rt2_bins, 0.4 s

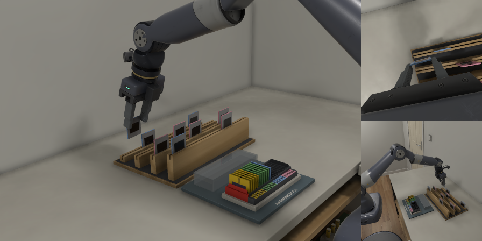R 736 131 121, 30 8 -95, 26 -97 0, 49. Base. Camera -107 641 458, 75 -58 -33, -62 -78 -3

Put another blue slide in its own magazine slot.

0 84 108 160 129 127 181 152 128 128 128
